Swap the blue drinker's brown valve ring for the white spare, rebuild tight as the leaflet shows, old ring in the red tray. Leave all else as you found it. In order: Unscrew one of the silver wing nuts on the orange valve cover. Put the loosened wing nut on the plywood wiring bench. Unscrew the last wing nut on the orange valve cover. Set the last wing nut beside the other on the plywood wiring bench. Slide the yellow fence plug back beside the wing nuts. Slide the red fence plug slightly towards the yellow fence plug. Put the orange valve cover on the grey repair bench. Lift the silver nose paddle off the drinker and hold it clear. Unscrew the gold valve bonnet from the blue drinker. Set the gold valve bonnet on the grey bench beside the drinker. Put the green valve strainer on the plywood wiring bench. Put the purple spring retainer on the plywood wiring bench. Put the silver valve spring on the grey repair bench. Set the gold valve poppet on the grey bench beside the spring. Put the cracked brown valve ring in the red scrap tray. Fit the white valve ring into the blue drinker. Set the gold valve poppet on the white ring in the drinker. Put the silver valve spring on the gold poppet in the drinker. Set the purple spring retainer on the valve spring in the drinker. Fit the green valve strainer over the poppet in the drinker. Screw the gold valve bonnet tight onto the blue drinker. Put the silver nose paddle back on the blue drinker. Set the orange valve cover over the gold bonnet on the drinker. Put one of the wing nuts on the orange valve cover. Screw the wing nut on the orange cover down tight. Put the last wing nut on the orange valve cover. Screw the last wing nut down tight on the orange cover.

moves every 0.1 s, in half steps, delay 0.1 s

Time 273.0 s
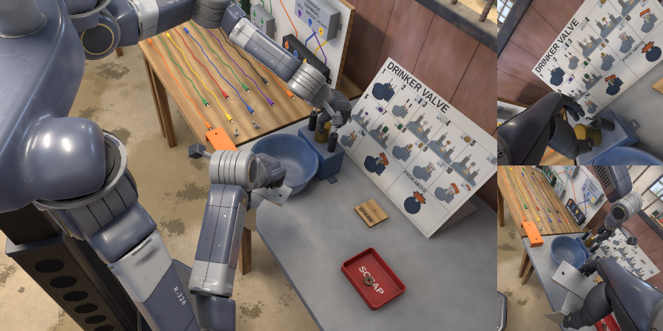C551 R504689386500600500552500586083t515498625i524596626m505596626r490543556l478542551e483664290 L555705452494599512412500453041t519483624i523427625m506428624r490460566l479461559e476630482

L487500527t495495500
L493498529t494494499
L499498530t494492499
L487498521t496490499
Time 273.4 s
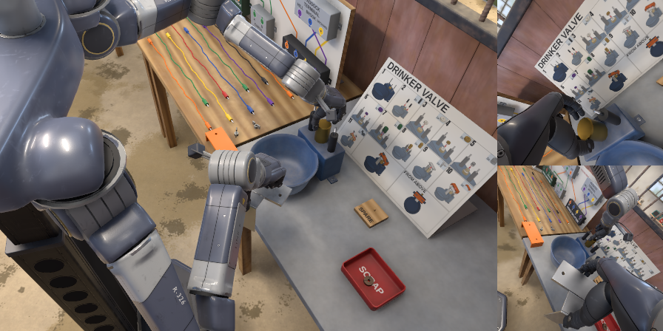C551 R504689386500600500552500586083t515498625i524596626m505596626r490543556l478542551e483664290 L553705457493599512412500453045t516486625i523426625m506426625r490460566l479461559e473630486

L461498501e484494519
L455498484t501495499
L480498479t502502500
L505500476t503504500
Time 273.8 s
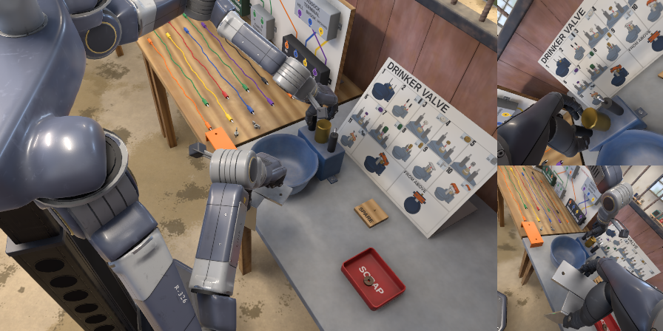C551 R504689387500600500552500586083t515498625i524596626m505596626r490543556l478542551e483664291 L547705458494599512412501453037t512477624i524423625m506426625r490460566l479461559e470629489

L510500470t502504501i500505500
L510500465i501506500
L511500463i501509499
L509500463i501510499
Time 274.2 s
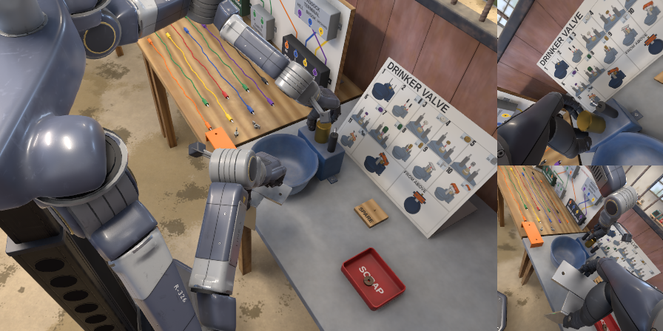C551 R504689387500600500552500586083t515498625i524596626m505596626r490543556l478542551e483664291 L550705454494599513412501452044t515481624i523420626m506424626r490460566l479461559e473630486

L502500462i500509499m500505499e521500474
L509498478m500508499
L530498510i499500500m500510498
L532500528i500496500m500509498
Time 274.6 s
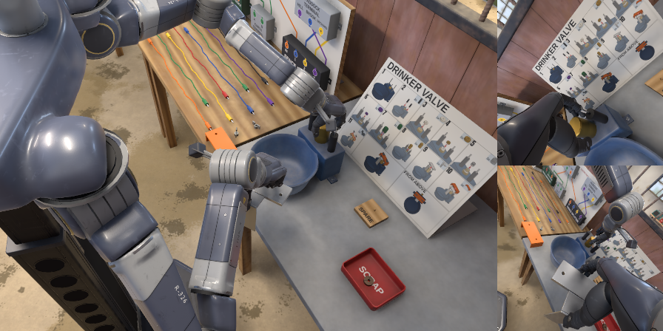C551 R504689387500600500552500586083t515498625i524596626m505596626r490543556l478542551e483664290 L552705449494599513412500453040t515481625i524430625m506421626r490460566l479461559e477630482

L509500525m500502499
L488498519m500498500
L483500521t498497499m500497501
L484500524t496496499
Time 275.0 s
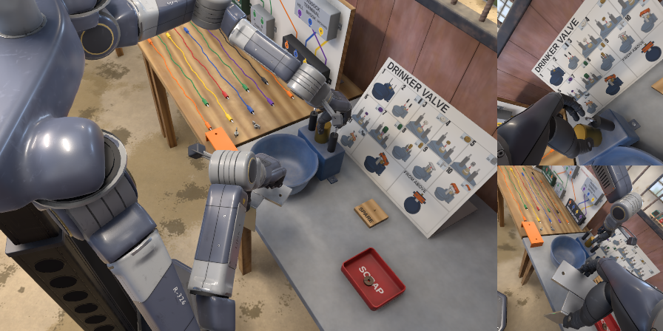C551 R504689386500600500552500586083t515498625i524596626m505596626r490543556l478542551e483664290 L555705452493599512412500453041t518484625i524426625m506428624r490460566l479461559e476631482

L487500527t495495499e490494513
L493498527t495493499
L499498530t495492499
L487498521t496490499
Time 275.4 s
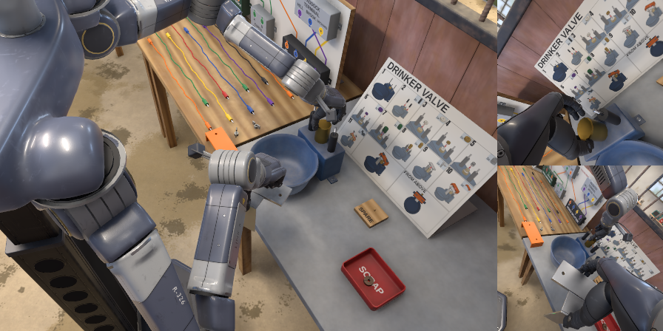C551 R504689386500600500552500586083t515498625i524596626m505596626r490543556l478542551e483664290 L553705457493599512412500453045t516486625i524426625m506426625r490460566l479461559e474630486

L461498501t499490499
L451498489t501495500
L467498491t502502500e492496510
Lt502504501
